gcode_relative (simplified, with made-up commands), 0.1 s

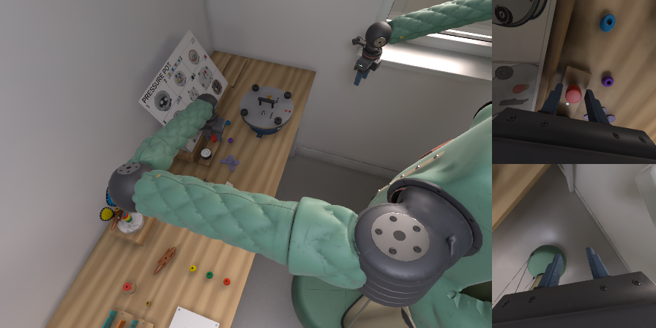R 587 -445 177, 0 1 -100, 13 -99 -1, 45. L 819 171 46, 0 0 -100, -78 -63 0, 42. Base. Camera 126 475 1073, 42 -28 -86, -61 -79 -4

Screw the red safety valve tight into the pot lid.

T2 G91 G1 X-0.3 Y0.1 Z0.1 A0.0 B0.0 C0.0 S2.4
